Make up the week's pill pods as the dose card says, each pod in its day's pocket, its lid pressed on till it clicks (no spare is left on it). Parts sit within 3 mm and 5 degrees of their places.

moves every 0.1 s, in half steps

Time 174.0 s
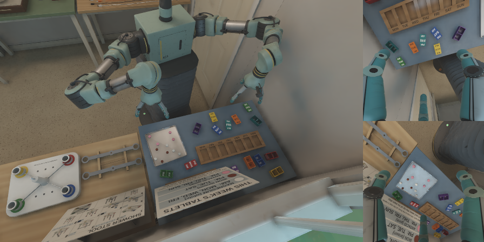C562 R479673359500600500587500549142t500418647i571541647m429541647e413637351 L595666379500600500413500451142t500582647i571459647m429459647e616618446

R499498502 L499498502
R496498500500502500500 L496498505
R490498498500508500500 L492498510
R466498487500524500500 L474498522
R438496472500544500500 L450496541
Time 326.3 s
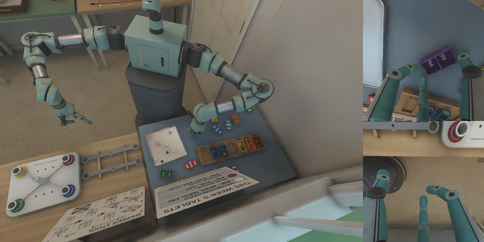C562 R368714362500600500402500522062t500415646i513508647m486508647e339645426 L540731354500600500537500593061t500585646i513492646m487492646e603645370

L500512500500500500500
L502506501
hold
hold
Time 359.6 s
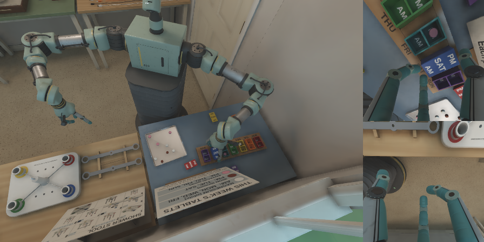C562 R368714362500600500402500522062t500415646i513508647m486508647e339646426 L565727331502600503525503403062t500586645i513492647m486492646e611654380

L498476506
L495478519
L488484543497498501500
L483490562495496502500
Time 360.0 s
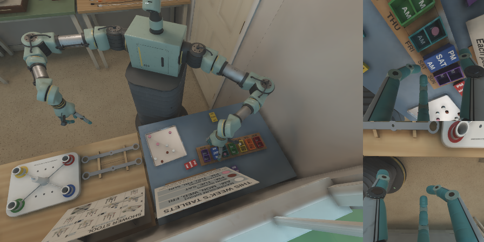C562 R368714362500600500402500522062t500415646i513508647m486508647e339646426 L564724333502600503526502403062t500586645i513492647m486492646e612653382

L481498572495496502500
L485504563
L491512541497498501500
L494520521
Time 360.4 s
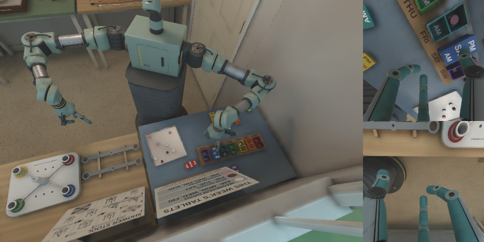C562 R368714362500600500402500522062t500415646i513508647m486508647e339646426 L562724342501600500527500404062t500586645i513492647m486492646e614653387

L497526507
L499528504
L499528502t500501500
L501532503t500503500
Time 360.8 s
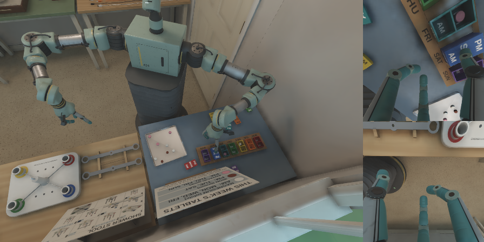C562 R368714362500600500402500522062t500415646i513508647m486508647e339645426 L561727343501600498528498404063t500588645i513492647m486492646e615654388

L502532501t500500501
L503530499t500500501
Lt500497501
L506512496t500495501
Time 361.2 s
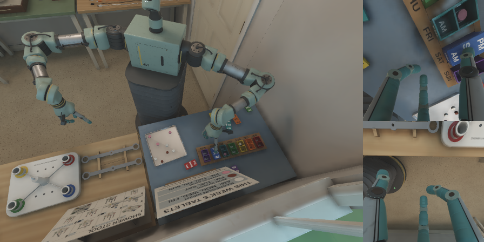C562 R367714363501600500402501522062t500415646i513508647m486508647e339646425 L561729344502600494529493404065t500591644i513492647m486492646e615654388

L506490496t500501498
L505472498t500497499
L503460499t500497500
L501460503t500498501
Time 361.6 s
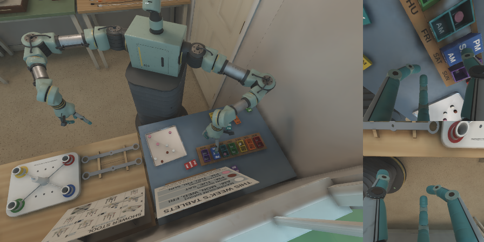C562 R368715362500600500402500522062t500415646i513508647m486508647e339646426 L561726343501600498528498404063t500588643i513492647m486492646e615653388

L500470504t500498502
Lt500498502
Lt500498502
hold
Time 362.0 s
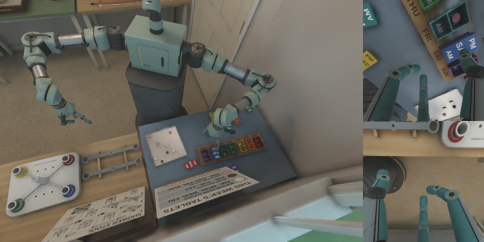C562 R368714362500600500402500522062t500415646i513508647m486508647e339646426 L561723343500600500528500404062t500586645i513492647m486492646e615653388

hold
Lt500489503i512493499m488493500
Lt500469502i528484500m472484501
Lt500477500i535480500m465480500
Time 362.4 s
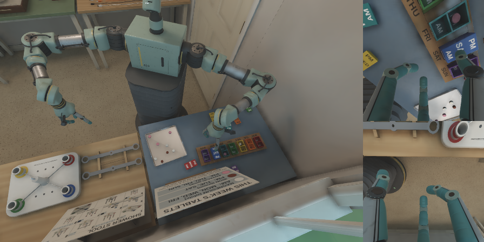C562 R368714362500600500402500522062t500415646i513508647m486508647e339646426 L561723343500600500528500404068t500573649i523487647m477487647e615653388

Lt500494498i531482501m469482501
Lt500514498i530483499m471483499
Lt500520499i522487500m475485499
Lt500515500i514492500m483490499
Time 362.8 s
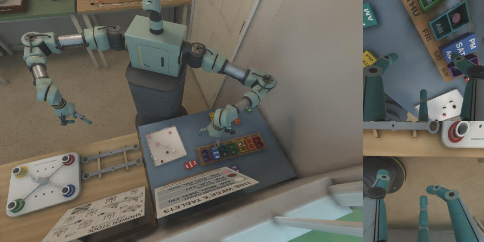C562 R368714362500600500402500522062t500415646i513508647m486508647e339646426 L561723343500600500528500404127t500574647i561465648m439465648e615653388

Li509495499m491495499
Li505497499
Lt500501500i504498499m499499500
Lt500498500i499501500m502501500
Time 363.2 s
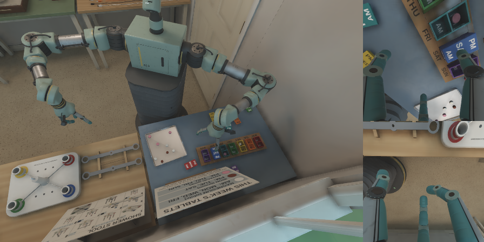C562 R368714362500600500402500522062t500415646i513508647m486508647e339646426 L561723343500600500528500404142t500582647i570459647m430459647e615653388

L496496500t500487500i490506500m510506500
L488494498t500488500m510506500
L461492489t500490499i491505499m509505499e478498457
L431490480500502500500t500494499i491505499m509505499
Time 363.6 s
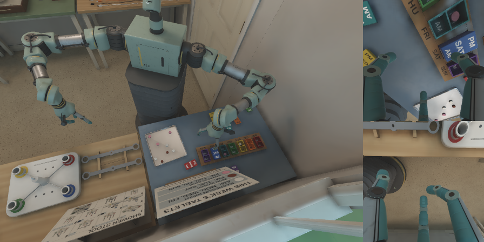C562 R368714362500600500402500522062t500415646i513508647m486508647e339646426 L560722343500600500528500404124t500570647i561465647m439465647e614653386

L390492469t500495500i490506500m510506500
L359494459500504500500t500495500i490506500m511506500
L338496453t500494500i489506500m511506500
L329498450t500492500i490506500m510506500
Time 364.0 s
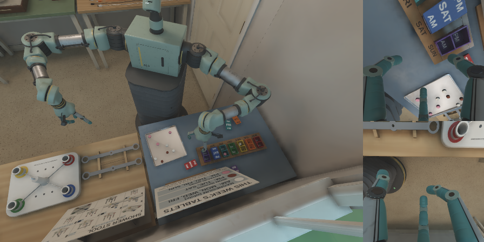C562 R368714362500600500402500522062t500415646i513508647m486508647e339646426 L540721336501600500526500403100t500563647i548472647m452472647e602654368

L332508451499502502500t500492500i489506500m510506499
L339518456499502502500t500491500i490506495m510506495
L368534465499502502500t500491500i490506492m510506492
L399544474t500491500i489506487m512507488
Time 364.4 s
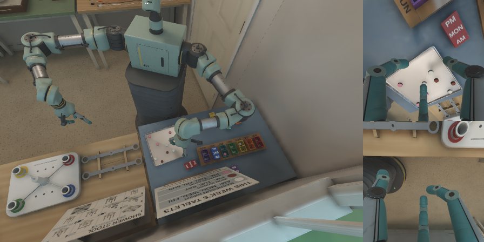C562 R368714362500600500402500522062t500415646i513508647m486508647e339646426 L514724328500600501525500403072t500552647i535480642m465480642e581658350

L440542484t500490497i490506490m511506490
L469532492t500488492i490505494m510506494
L490518498t500488489i491505498m509505498
Lt500488489i495503500m505503500
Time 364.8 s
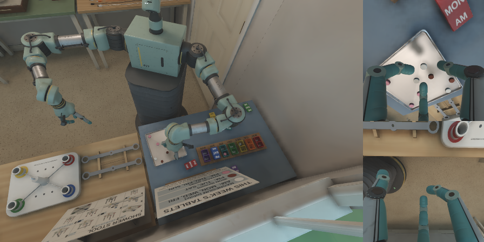C562 R367714362500600500402500522062t500415646i513508647m486508647e339646426 L507730326500600500525500403047t500539642i524486633m476486633e573663347

Lt500490493i495503500m505503500
L502498501500502500500t500492497
L502498501t500494499
Lt500495500
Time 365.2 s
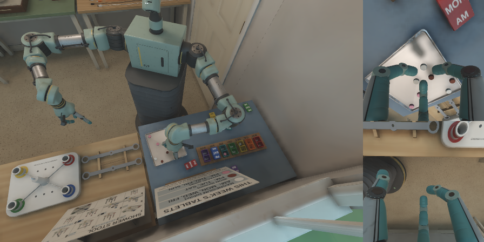C562 R368714362500600500402500522062t500415646i513508647m486508647e339646426 L506731326500600500524500403030t500526633i518489633m482490633e573663347

Lt500495500
L502500501t500496499i498501499m502501499
L502508501t500494497i493504496m507504496
L502518501t500499499i498501499m502501499
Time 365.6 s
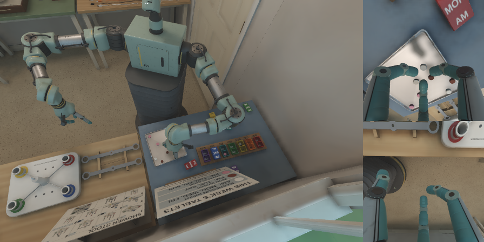C562 R368714362500600500402500522062t500415646i513508647m486508647e339646426 L507731326500600500524500403022t500521632i516490632m484491632e573663347

L501530503t500500501i501499501m498499501
L501536503
L501536503t500500501
L501528503
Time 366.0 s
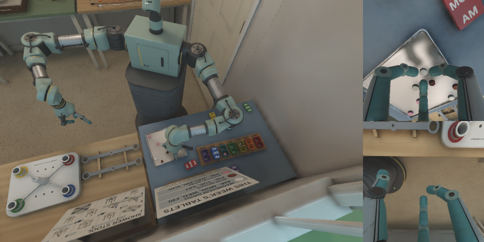C562 R368714362500600500402500522062t500415646i513508647m486508647e339646426 L507736326500600501524500403024t500521633i517490633m483490632e573666347

Li501500500
hold
hold
Lt500497500i498501500m502501500
